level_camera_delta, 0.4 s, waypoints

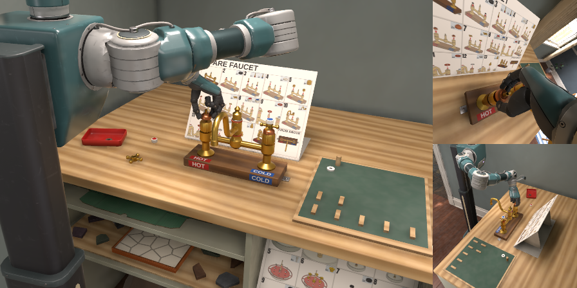R -23 484 1175, 0 100 -1, 93 0 38, 28, tips 15 24 124, 24 67 125, 6 67 125, -10 41 59, -22 41 53. Base. Camera 1512, 1 45 89, 100 -2 0

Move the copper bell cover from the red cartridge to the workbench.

R494461497500500500485t500508498i499497499m500496499r499501498l500500499 B500500500
